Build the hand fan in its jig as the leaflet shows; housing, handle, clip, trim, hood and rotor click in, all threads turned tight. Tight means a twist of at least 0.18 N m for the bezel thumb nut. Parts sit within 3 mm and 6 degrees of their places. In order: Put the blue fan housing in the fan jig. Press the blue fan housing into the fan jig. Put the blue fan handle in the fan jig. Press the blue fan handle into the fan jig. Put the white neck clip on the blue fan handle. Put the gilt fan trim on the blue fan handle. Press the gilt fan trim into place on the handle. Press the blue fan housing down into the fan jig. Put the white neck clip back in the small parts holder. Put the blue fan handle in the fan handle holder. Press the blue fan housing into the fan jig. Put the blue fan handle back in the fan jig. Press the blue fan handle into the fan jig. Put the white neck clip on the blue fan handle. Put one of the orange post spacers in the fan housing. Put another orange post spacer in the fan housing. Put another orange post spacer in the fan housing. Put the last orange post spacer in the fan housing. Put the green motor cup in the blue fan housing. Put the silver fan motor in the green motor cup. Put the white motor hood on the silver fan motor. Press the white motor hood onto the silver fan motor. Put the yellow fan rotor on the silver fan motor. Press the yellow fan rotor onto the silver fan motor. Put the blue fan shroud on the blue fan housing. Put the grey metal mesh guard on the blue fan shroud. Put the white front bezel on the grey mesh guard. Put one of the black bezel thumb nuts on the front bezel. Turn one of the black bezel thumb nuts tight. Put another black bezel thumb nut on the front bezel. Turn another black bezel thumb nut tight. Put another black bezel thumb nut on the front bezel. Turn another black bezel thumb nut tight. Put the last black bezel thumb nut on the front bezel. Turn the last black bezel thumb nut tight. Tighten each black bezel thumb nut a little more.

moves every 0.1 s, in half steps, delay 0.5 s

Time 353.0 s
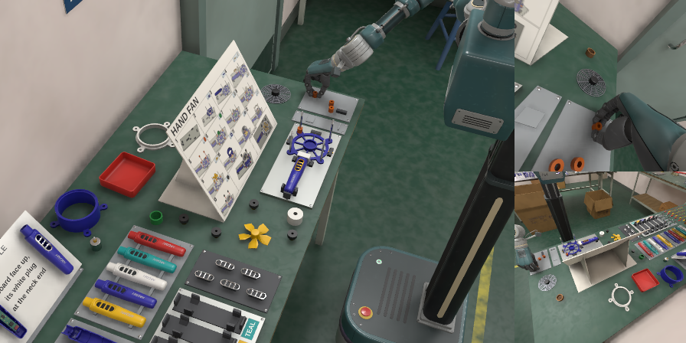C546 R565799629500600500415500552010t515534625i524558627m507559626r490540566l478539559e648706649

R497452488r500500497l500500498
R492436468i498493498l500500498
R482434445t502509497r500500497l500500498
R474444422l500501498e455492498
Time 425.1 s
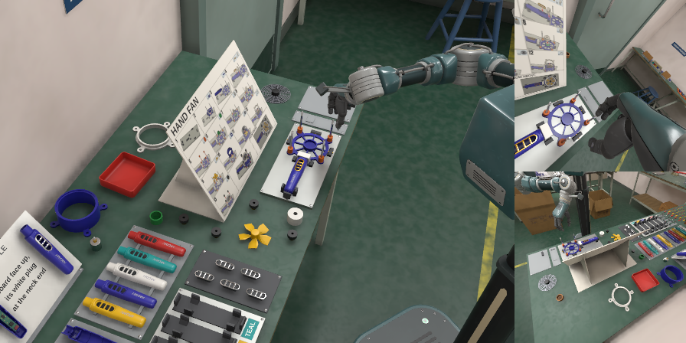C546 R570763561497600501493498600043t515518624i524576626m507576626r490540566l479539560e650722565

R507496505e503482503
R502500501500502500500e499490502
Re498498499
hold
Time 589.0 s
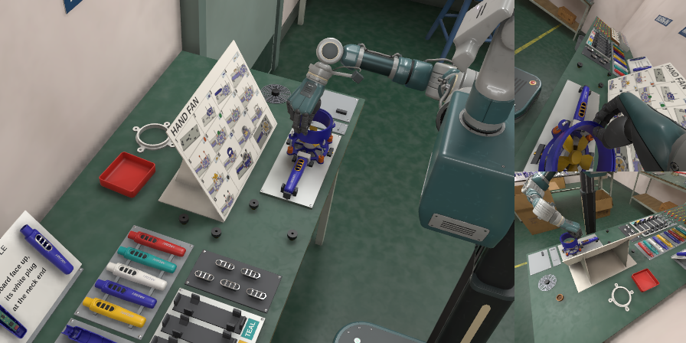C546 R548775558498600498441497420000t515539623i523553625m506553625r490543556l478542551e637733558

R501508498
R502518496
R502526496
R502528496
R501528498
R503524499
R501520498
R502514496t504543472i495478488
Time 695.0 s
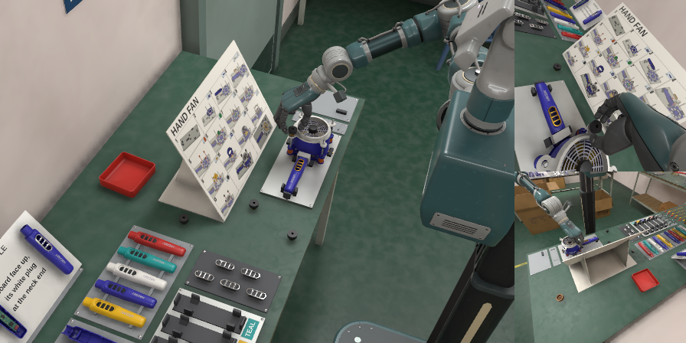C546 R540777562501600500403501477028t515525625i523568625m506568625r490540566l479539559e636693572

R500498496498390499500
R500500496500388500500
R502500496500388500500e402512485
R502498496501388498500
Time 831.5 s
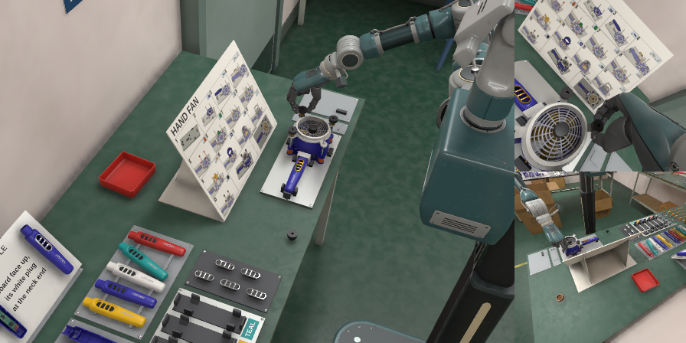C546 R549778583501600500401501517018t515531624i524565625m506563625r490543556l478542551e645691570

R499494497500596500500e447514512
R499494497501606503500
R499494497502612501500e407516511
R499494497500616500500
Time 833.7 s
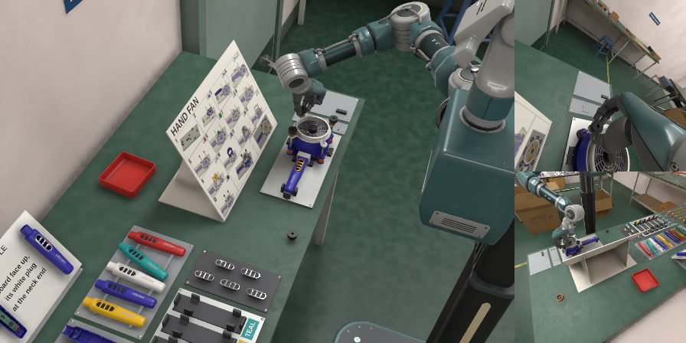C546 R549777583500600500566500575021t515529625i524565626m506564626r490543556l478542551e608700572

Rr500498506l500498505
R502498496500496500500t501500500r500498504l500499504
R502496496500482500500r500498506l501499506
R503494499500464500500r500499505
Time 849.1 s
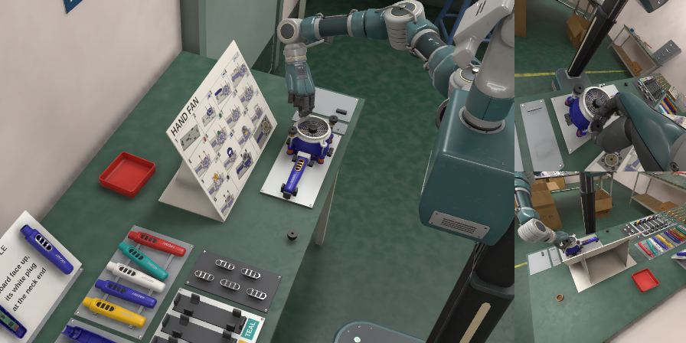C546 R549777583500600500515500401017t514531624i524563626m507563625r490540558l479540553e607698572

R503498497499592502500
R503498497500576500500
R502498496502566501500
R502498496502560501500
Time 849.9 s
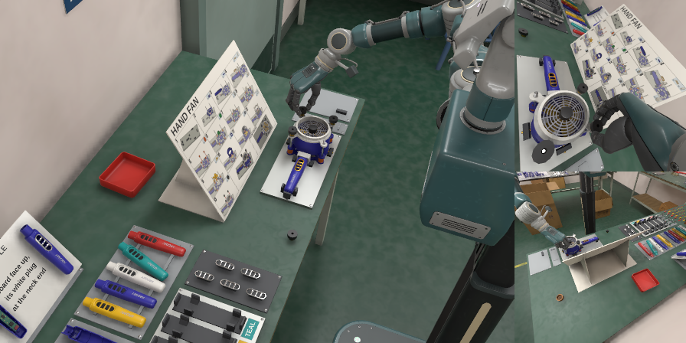C546 R549777583501600499404501471017t515531624i525563626m506562625r490542556l478542551e640692572

R502498494500556500500
R502498496500562500500
R500498496502564501500
R500498496502576501500
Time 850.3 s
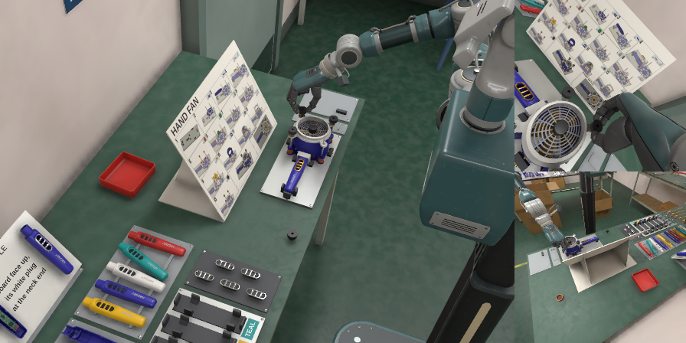C546 R549777583500600500401500511017t515531624i525563626m506561625r490542556l478542551e645691570

R500498496500594500500m500495498r500501500
R500498496500606500500e425512514
R500498496500608500500
R499496497501608498500
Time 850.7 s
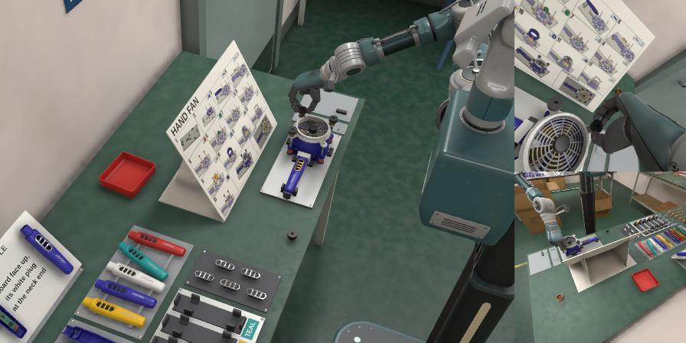C546 R549777583500600499412501548017t515531624i525563626m506562625r490542556l478542551e645691570

R499498497501608498500
R499498497501602498500e415518497
R499496497498594499500
R499496497498576499500
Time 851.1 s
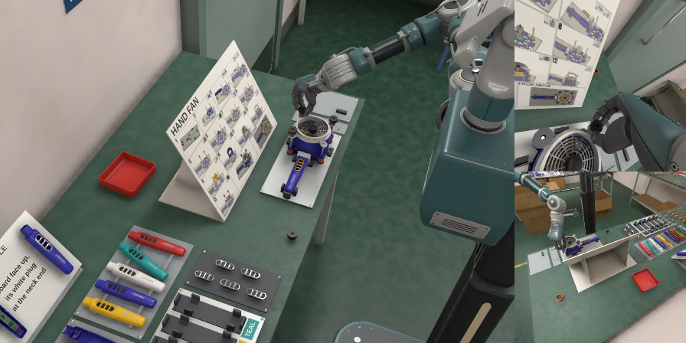C546 R549777583499600500457500590017t515531624i525563626m506562625r490543556l478542551e635694572

R500496496499554497500
R500496496501530498500
R499498497500514500500
hold
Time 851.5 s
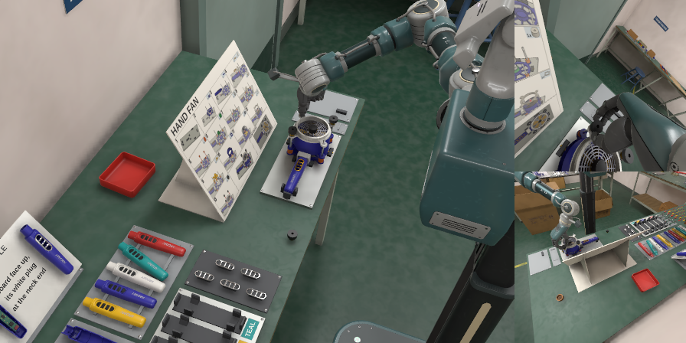C546 R549778583499600501530500596017t514530624i525562626m506561625r490543556l478542551e617698573

R501496498
Rt505513497m500496499
Rt502506499i499496499m500498500
Rt500499500i500501500m500501500
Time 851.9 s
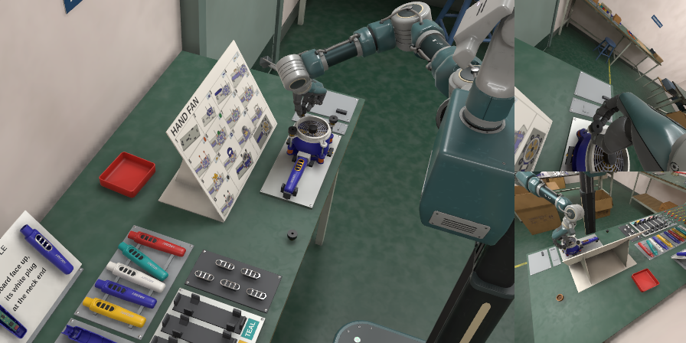C546 R549778583500600501565500576017t514530624i525562626m506561625r490543556l478542551e609700572

hold
Rt500499500i500502500m500502500
Rt500498500i500502500m500502500
Rt501497500i500504500m500504500
Ri500503500
R502500496t501499500i500503500m500503500r500498504l500498503
Ri499501500r500499503
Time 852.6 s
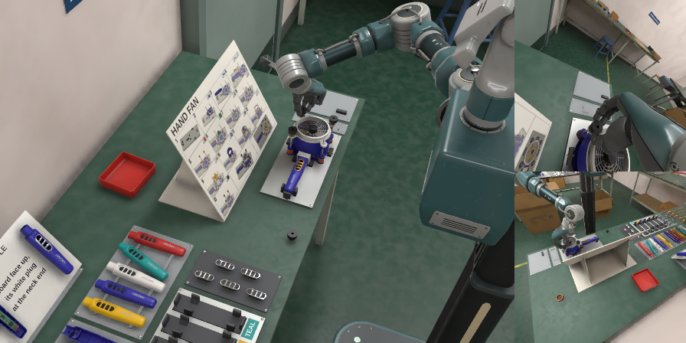C546 R549777583500600501566500575021t514528624i525564626m506563625r490543556l478542551e609700572

Rr500498507l501498506
R502496496500488500500l501500504e506490502
R502494496500474500500r500500504l501500502
R503494499500450500500r500500502l500500502
R503498499500428500500r500500502
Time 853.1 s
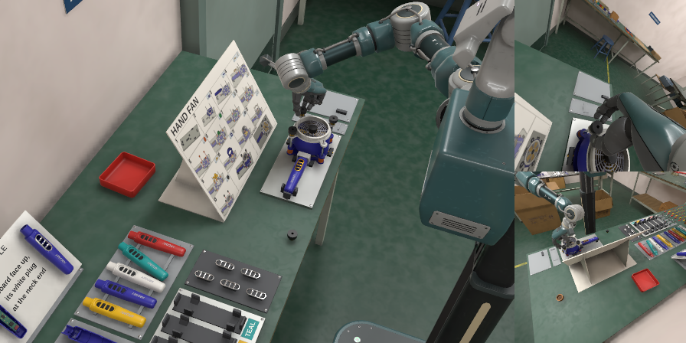C546 R549777583500600500567500575027t514525624i525568626m506567625r490543557l478541551e609700572

R503498499500410500500l500500502
R501498498500400500500
R501498498502396501500r500499501
R503498497502394501500l500499501
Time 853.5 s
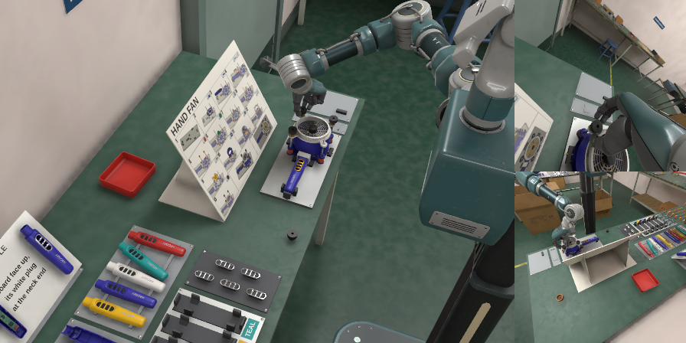C546 R549777582500600500560500580028t514525624i524568626m506568625r490541563l479540557e610699572

R503498497500394500500
R501498498500394500500
R500498500499406502500l501500500
R500498500499422502500
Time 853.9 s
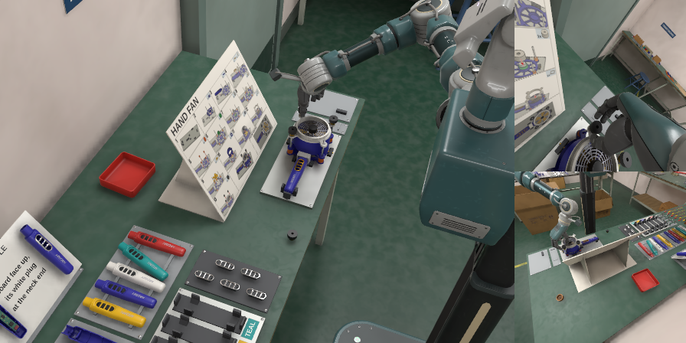C546 R549777583500600499504501600028t514525624i524568626m506568625r490541565l478540559e623696573

R500498500499434502500
R501498498500438500500
R502498501500442500500
R500498500501446503500
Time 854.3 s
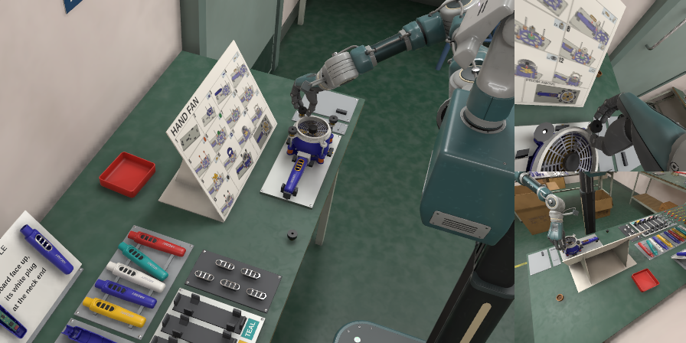C546 R549777582501600500434501575028t514525624i524568626m506568625r490540566l478539560e640693572

R501498498501448503500
R500498496500446500500
R500498496500442500500
R500498496500438500500
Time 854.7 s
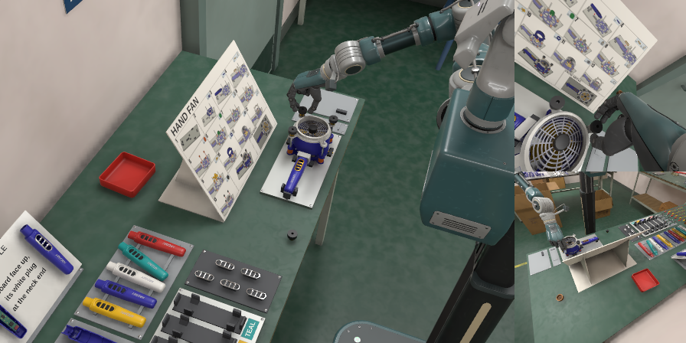C546 R549777583501600500406501534028t514525624i524568626m506568625r490540566l479539560e645691570

R500498496500434500500e461504510
R500498496500422500500
R497496497500406500500
R500500496500394500500e407520509
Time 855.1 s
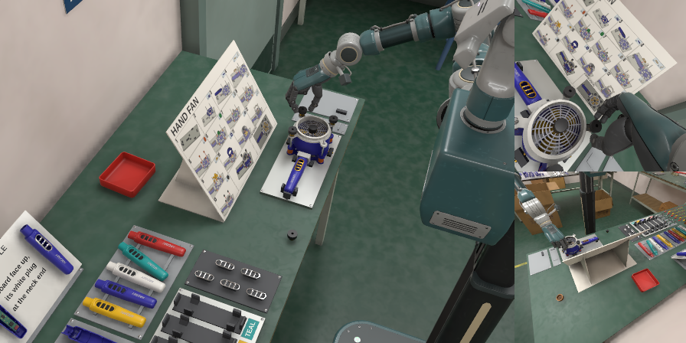C546 R549777583500600500400500497028t514525624i524568626m506568625r490540566l479539560e644691570

R500498496499392502500
R500498496500392500500
R502500496503392499500e395516493
R502498496503392499500
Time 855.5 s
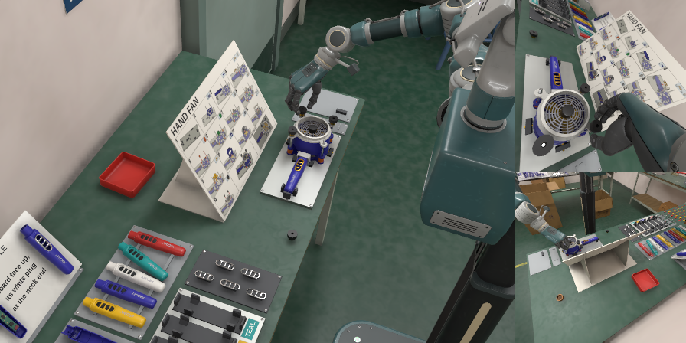C546 R549777583500600500413501451028t514525624i524568626m506568625r490540566l479539560e637693572

R501496498503394499500
R502498496501400498500
R503500497501408498500e442498484
R503502497503426499500
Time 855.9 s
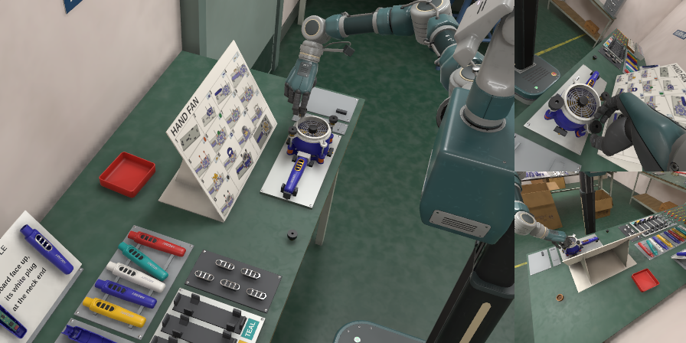C546 R549777583499600500470500405028t514525624i524568626m506568625r490540566l479539560e618697573

R503502499503448499500
R503502499503472499500
hold
R502500496
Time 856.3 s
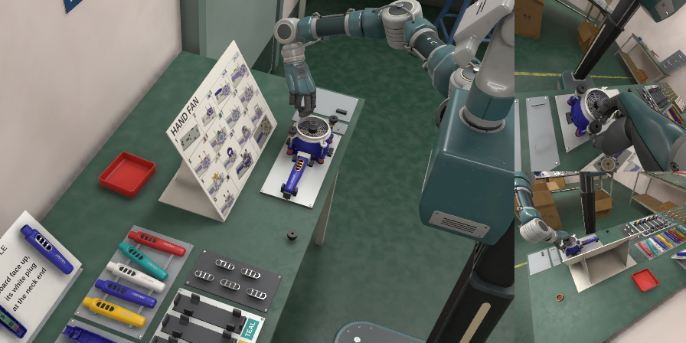C546 R548777583499600499543500410028t514525624i524568626m506568625r490540566l479539560e601698571

hold
Rt501502500i500497500m500499500
Rt501505500i500494500m500495500
Ri500493500
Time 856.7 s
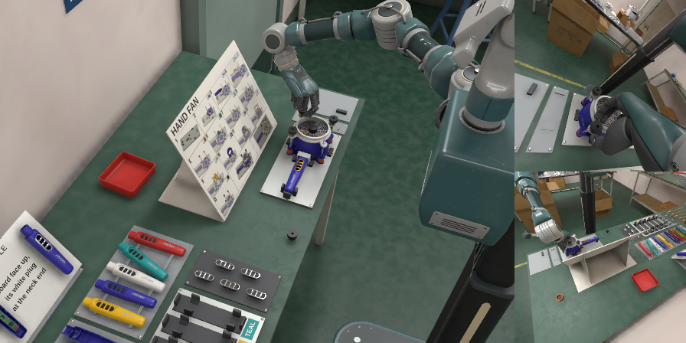C546 R549777583500600500575500433028t514525624i524568626m506568625r490540566l479539560e596697569

Rt500504500i500493499m500495500
Rt500499500i500498499m500495500
Rm500498500
Rt500506499i499495499m500499499
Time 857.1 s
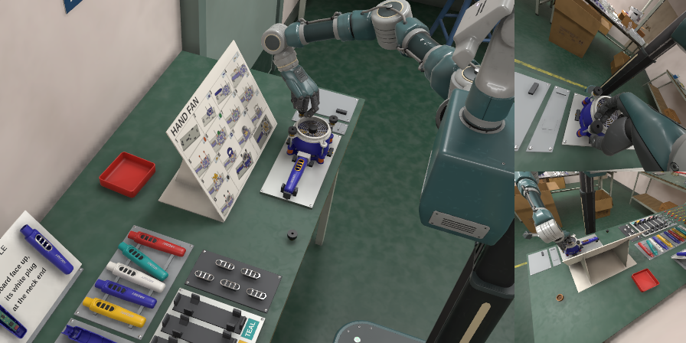C546 R549777583500600500575500434027t515526624i524568626m506568625r490540566l479539560e596697569

Rt501512497i499492498m500497498r500500497l500500498
Rm500496498
R501498498500512500500i499492498m500495498r500500497l501500497
R501498498500528500500r500500497
R501498498500552500500r500500497l501501497
R501498498500574500500r500500497e527502507
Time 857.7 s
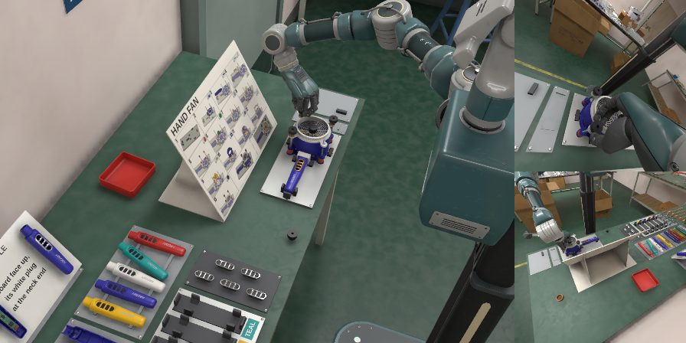C546 R549777583500600500575500434019t515529624i524563626m506562625r490540566l479539559e596697569

R503498499499590502500
R503498499499600502500t503511497i498491497m500494498r500500497l500500498
R503498499499606502500t503512497l500500498
R503498499500608500500t503514496i498490497m500493497r500501498l500500498e590490512
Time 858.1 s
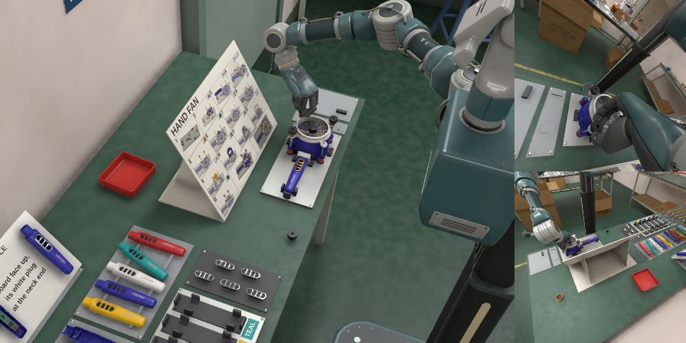C546 R549777583500600500565500424018t514530624i525562626m506562625r490540562l479539556e597698570

R503498499502606501500l500501499
R503498499502606501500r499501499l500501499
R503498499501608503500r499501499
R503498499501606503500
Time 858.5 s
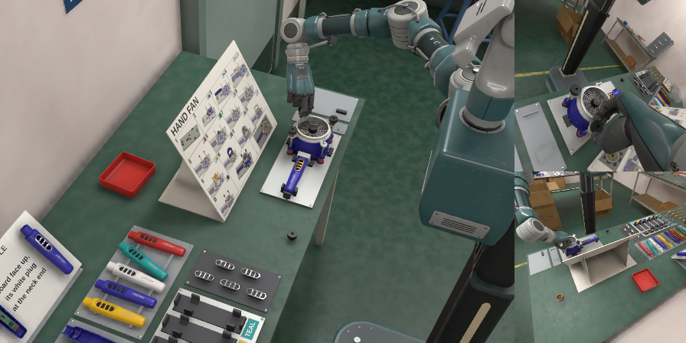C546 R549777583500600500505500400018t514529624i525562626m506562625r491540559l479540553e607698572

R503498499501592503500
R503498497500576500500m499494498r500502499l500501499
R503498497500564500500
R503498497502560501500
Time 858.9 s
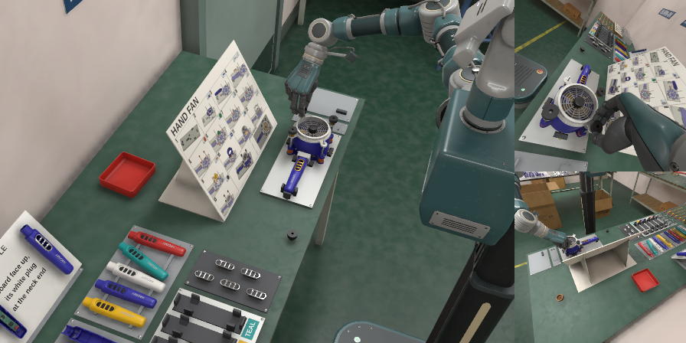C546 R549777583501600500435501424017t514530624i525562626m507562625r490541557l479541552e626695573

R503498497502556501500
R503498497502552501500
R503498497500550500500
R502498496500552500500t503512497m500495498
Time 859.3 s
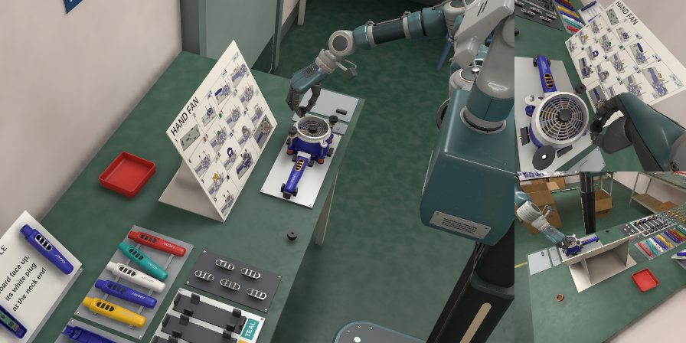C546 R549777583501600499403501477017t515530624i525562626m506562625r490542556l478542551e640692571

R502500494500558500500t504514496i497489496m500494497
R502498494500562500500
R502498496500564500500t503513497m500494498
R502498496500576500500e463506510
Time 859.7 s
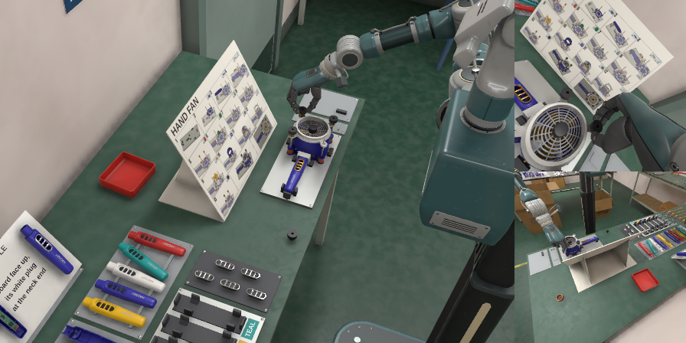C546 R549777583500600500401500515017t515530624i525562626m506562625r490543556l478542551e645691570

R502498496501594498500
R500498496501604498500m499495498
R500498496500608500500t502511497i499490497m499496498e413516511
R502498496500608500500t502513496i499489497m500495498
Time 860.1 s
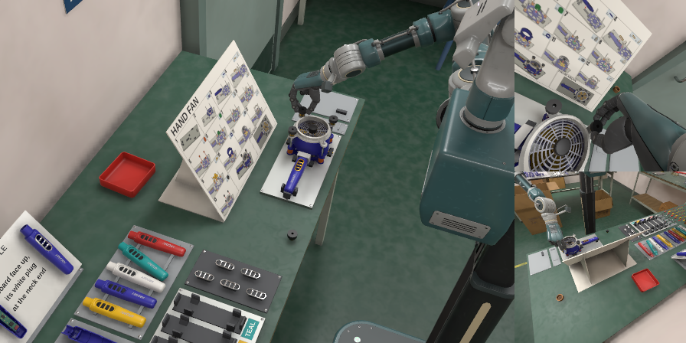C546 R549777583500600499415500553017t515530624i524563626m506562625r490543556l478542551e645691570

R502498496501608498500t502514496m500495498
R500498496501602498500t503515496
R500498496500594500500e421514493
R500498496498576499500
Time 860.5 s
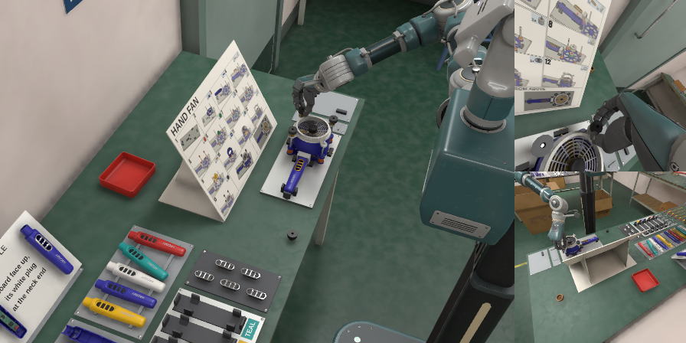C546 R549777583500600500465500594018t516529624i524562626m506561625r490543556l478542551e635694573

R500498496498554499500
R500498496498530499500
Rt504514496m500496498
Rt504510497i498492497m500498499
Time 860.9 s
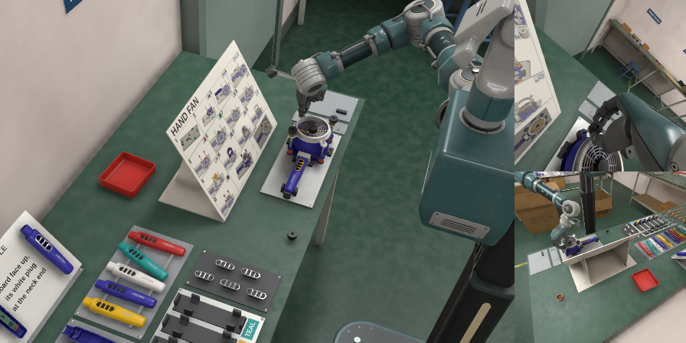C546 R549778583499600501537500593017t515529624i525561626m506561625r490543556l478542551e617697573

R499498497500500500500
Rt503509498
Rt501504499i499496499m500499499
Rt500500501i501500500m500499500
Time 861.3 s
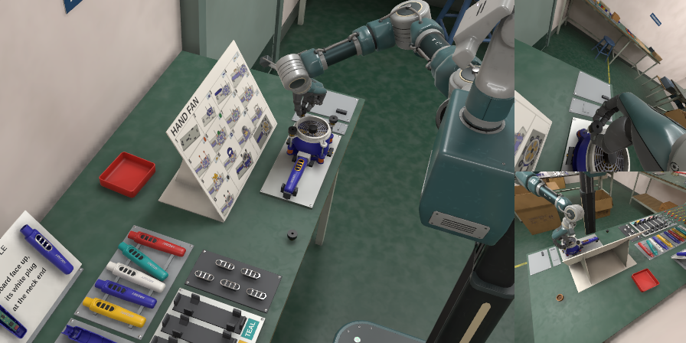C546 R549778583500600500566500575017t515529624i525562626m506561625r490543556l478542551e608699572

Rt500499500i500501500m500501500
Rt500498500i500501500m500502500
Rt500498500i500502500m500502500
Rt500496500i500503500m500504500
Rt500498500i499505500m500505500r500500503l500498504
R503498497r500499504l500499503
Ri499502500m500501500r500498507l501498506
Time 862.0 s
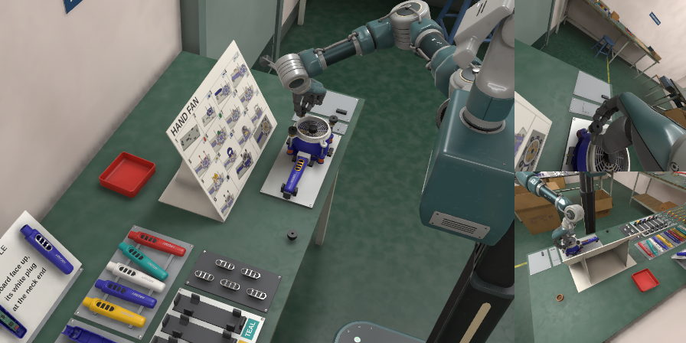C546 R549777583500600500566500575020t515528625i525564626m506563625r490543556l478542551e608699572

Ri500500499l500499503
R501498498500490500500r500500503l500500503
R501496498500476500500r500500502l500500502
R503494499500452500500r500500502
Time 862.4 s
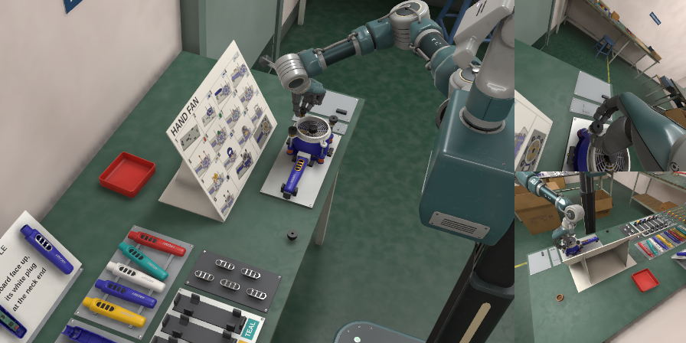C546 R549777582500600500566500575028t514525625i525567626m506567625r490543557l478541551e608699572

R503496497502428501500
R503498497502410501500r500499501l501500501
R503498497500400500500r500499501
R501498498500394500500
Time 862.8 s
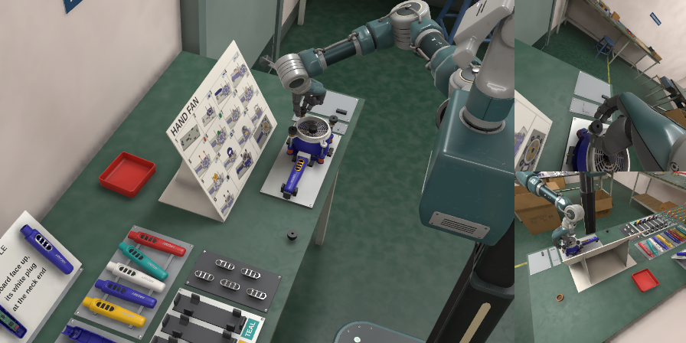C546 R549777582500600500564500577029t514525625i524569625m506568625r490541563l478540557e608699572

R501498498500392500500
R501500498500394500500
R501500498500394500500
R503500499501406503500
